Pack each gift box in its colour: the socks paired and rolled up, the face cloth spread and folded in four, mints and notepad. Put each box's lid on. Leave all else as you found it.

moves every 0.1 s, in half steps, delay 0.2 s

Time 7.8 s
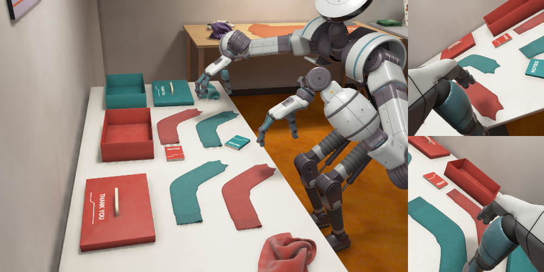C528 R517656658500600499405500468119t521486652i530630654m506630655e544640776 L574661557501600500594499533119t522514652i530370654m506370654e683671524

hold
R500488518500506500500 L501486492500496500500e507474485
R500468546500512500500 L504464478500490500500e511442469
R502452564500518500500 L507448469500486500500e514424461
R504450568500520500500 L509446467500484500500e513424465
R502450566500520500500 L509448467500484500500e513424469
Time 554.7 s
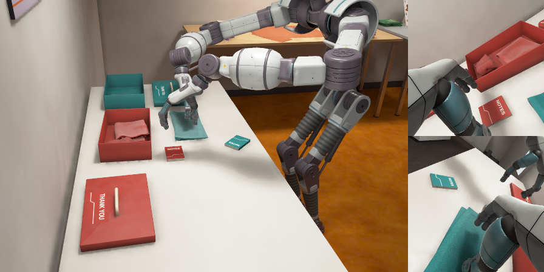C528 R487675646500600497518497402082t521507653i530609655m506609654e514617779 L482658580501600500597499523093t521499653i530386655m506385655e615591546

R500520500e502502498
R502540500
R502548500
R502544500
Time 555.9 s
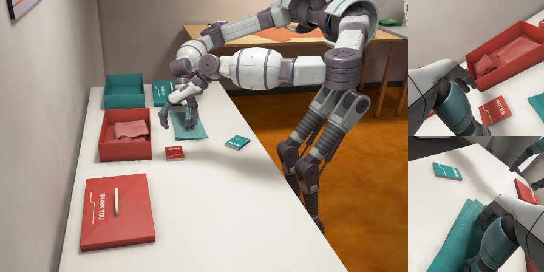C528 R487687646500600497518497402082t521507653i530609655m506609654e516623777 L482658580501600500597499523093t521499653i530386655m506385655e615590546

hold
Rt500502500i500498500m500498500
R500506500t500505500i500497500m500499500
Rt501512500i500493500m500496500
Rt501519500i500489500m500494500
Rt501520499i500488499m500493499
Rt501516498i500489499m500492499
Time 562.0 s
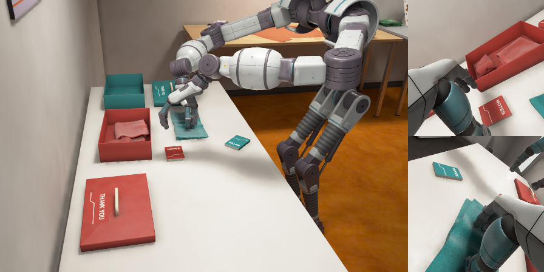C528 R487687645500600497518497402066t521515653i530601654m506603654e516623777 L482658580501600500597499523093t521499653i530386655m506385655e615590546

Rt500501500i500497500m500495500
Rt500498501
Rt500497501
Rm500498501
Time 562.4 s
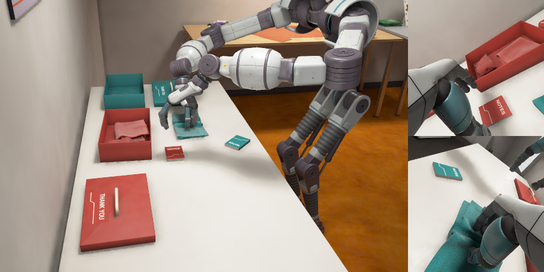C528 R487687645500600497518497402041t522531652i530591654m506594654e516623777 L482658580501600500597499523093t521499653i530386655m506385655e615590546

Rt500497501
Rt500493501i500504501m500502501
Rt499486501i500510501m500508500
Rt499483501i500512501m500511500
Rt500484500i500511500m500510500
Rt500487500i500508500m500507500
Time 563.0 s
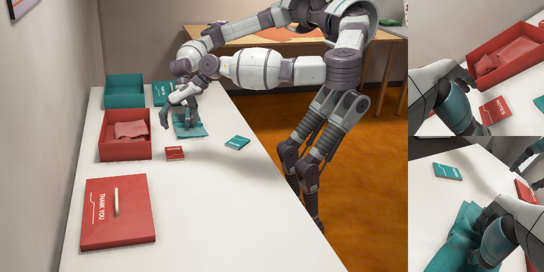C528 R487687645500600497518497402048t522526653i530594655m506595654e516623777 L482658580501600500597499523093t521499653i530386655m506385655e615590546

Rt501490500
Ri500503500
Rt501494500i500503500m500503500
Rt500494499i500504499
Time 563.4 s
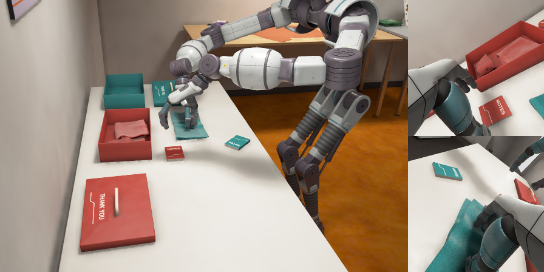C528 R487687645500600497518497402074t521511653i530605655m506605654e516623777 L482658580501600500597499523093t521499653i530386655m506385655e615590546

Rt500493499i500505499m501505500
Rt500494500i500505500
Rt500493500i500505500m500505500
Ri500504500m500504500
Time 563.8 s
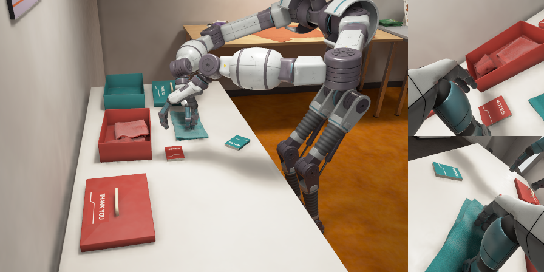C528 R487687645500600497518497402082t521507652i530608654m506608654e516623777 L482658580501600500597499523093t521499653i530386655m506385655e615590546

Rt500493500i500504500m500506501
Ri500504500
Rt501493500i500504500m500506500
Rt501494500i500504500m500506500
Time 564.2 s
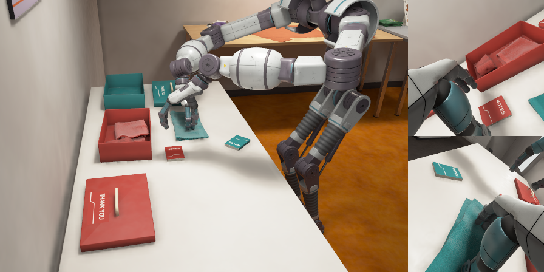C528 R487687645500600497518497402091t521502653i530614654m506613654e516623777 L482658580501600500597499523093t521499653i530386655m506385655e615590546

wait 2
Rt500504500i500496500m500499500
Rt500513501i500490501m500495500
Rt501521501i500485501m500492500
R500498500t501521500i500487501m500492500
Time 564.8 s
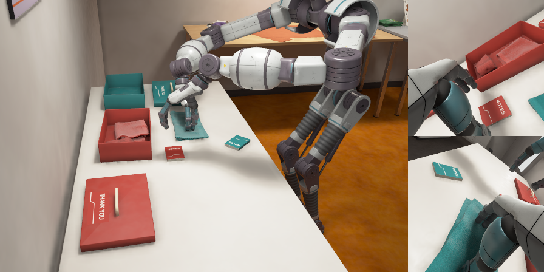C528 R487687645500600497518497402096t521500654i530617654m506617655e516623777 L482658580501600500597499523093t521499653i530386655m506385655e615590546

R502490500t501512500i500493500m500494500
R500484500t500504499i500496499m500494500
R500484500i500496499m500493500
R500490500t499490499i500504499m500499500
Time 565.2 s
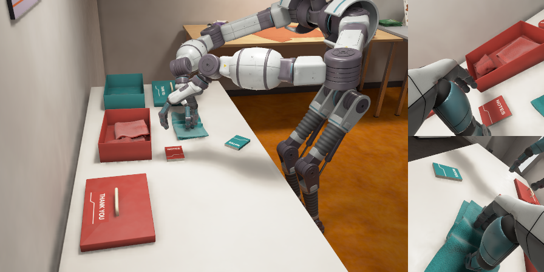C528 R487686646500600497518497402065t522520654i530602655m506608654e515622777 L482658580501600500597499523093t521499653i530386655m506385655e615590546

Rt500487500i500509500m499505500
Rt500496500i500501500m499499500
R500500500t500499500i500500501m500499500
R500498500t500498500i500502500m500502500
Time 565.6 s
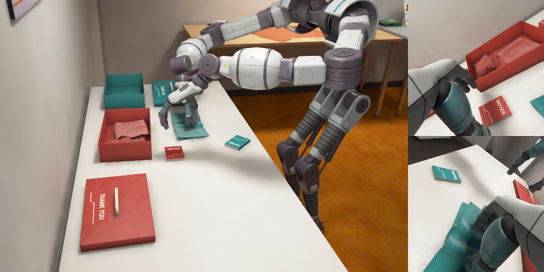C528 R487684645500600497518497402072t521512653i530605654m506605655e515622778 L482658580501600500597499523093t521499653i530386655m506385655e615590546

Rt500494500i500506500m500506500e496492498
hold
hold
Rt500501500i500500499m500499500
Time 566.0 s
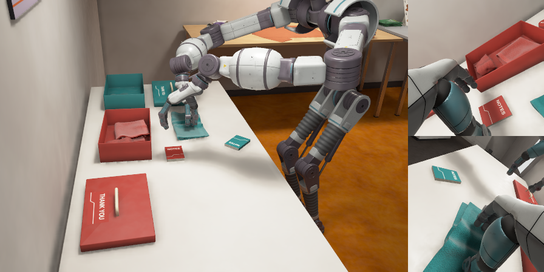C528 R487684645500600497518497402078t521509654i530607655m506608655e515621778 L482658580501600500597499523093t521499653i530386655m506385655e615590546

Rt500501500i500501500m500499500
R500500500t500509500i500495500m500497500
Rt500501500i500497500m500498500
Rt500502500i500497500
Rt500498500m500499500
Ri500499500
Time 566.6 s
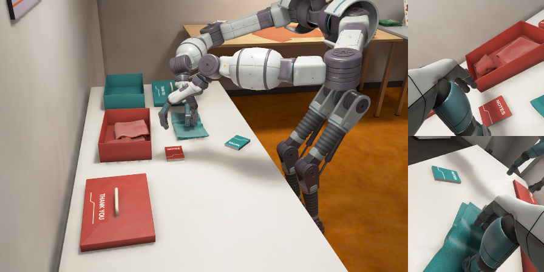C528 R487684645500600497518497402075t522511654i530606654m506607655e515620778 L482658580501600500597499523093t521499653i530386655m506385655e615590546

Rt500502500i500496500m500496500
R500498500t500504500m500495500
Rm500496500
Rt500503500i500497500m500499500
Rt500499500i500499500
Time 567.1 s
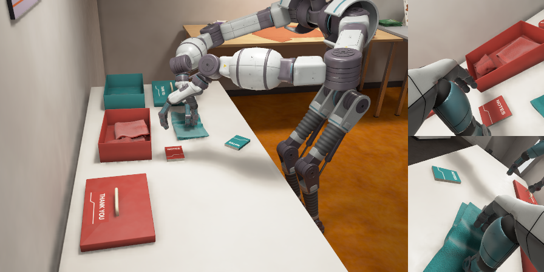C528 R487683645500600497518497402070t522512654i530603654m506603655e515620778 L482658580501600500597499523093t521499653i530386655m506385655e615590546

Rt500500499i500499500m500499500
Rt500509499i500494500m500496499
R500498500t500501500i500498500m500498500
Rt500503500i500498500m500497500
Rt500499500i500501500m500499500
Rt500502500i500497500m500498500
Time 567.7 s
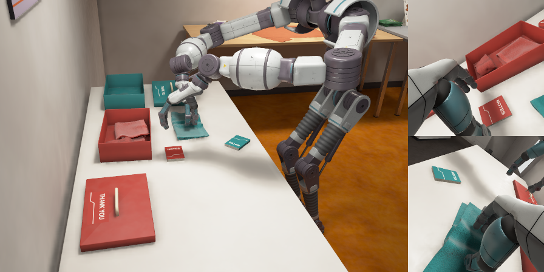C528 R487683645500600497518497402061t522518653i530598655m506600654e515620778 L482658580501600500597499523093t521499653i530386655m506385655e615590546

Rt500504500i500496500m500495500
Rt500505500i500497500m500498500
Rt500499500i500499500
Rt500501500i500499500m500499500
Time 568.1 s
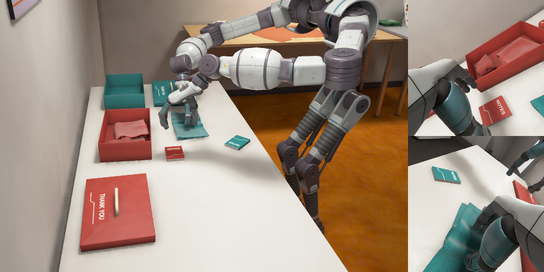C528 R487683645500600497518497402058t522518653i530596655m506597654e515620778 L482658580501600500597499523093t521499653i530386655m506385655e615590546

Rt500507499i500495499m500497499
Rt499500500i500499500m500499500
Rt500499500i500501500
Rt500498501m500500501
hold
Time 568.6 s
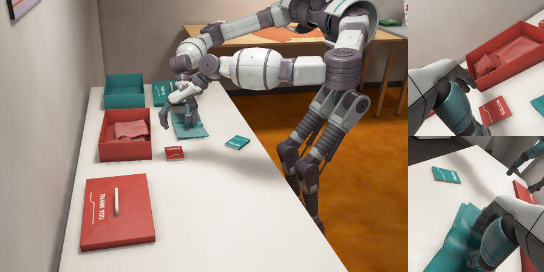C528 R487683645500600497518497402049t522524653i530592654m506594654e515620778 L482658580501600500597499523093t521499653i530386655m506385655e615590546

hold
hold
hold
R500498502
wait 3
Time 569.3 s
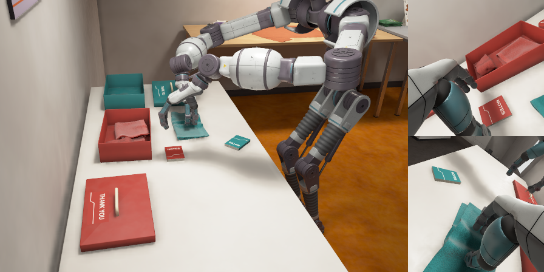C528 R487683646500600497518497402052t521522654i530594654m506594655e515620778 L482658580501600500597499523093t521499653i530386655m506385655e615590546

R500504498t500502500i500498501m500497500
R500506498t500504499i500499500m500498499
R500506498t500510498i500495499m500497499
R500506498t500503500i500497500m500497500
R502506498t500502500i500496500m500496500
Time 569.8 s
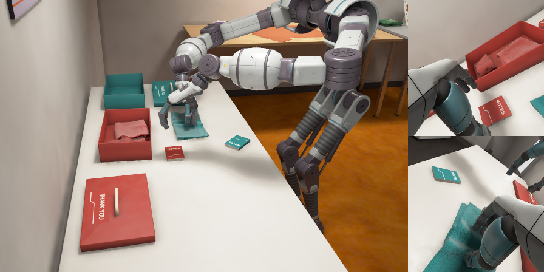C528 R487683645500600497518497402049t522523653i530593655m506592655e515621778 L482658580501600500597499523093t521499653i530386655m506385655e615590546

R502506498t500500501i500497501m500496501
R500508498t500503500i500498500m500499500
R500510500t501511498i500494499m500497499
R500510500t501518496i500489497m500495498
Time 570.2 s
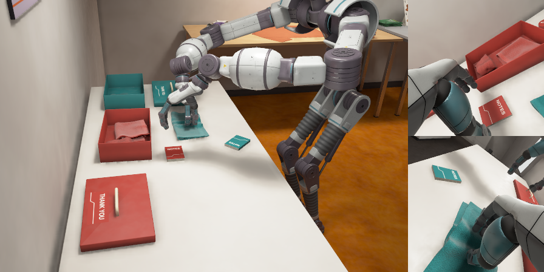C528 R487685645500600497518497402040t521528653i530589655m506588654e515621777 L482658580501600500597499523093t521499653i530386655m506385655e615590546

R500510500t501512497i500492498
R502510500t500504500i500497500m500498500
R502510500t500497502i500501501
R500508500t499495502i500502501m500500501
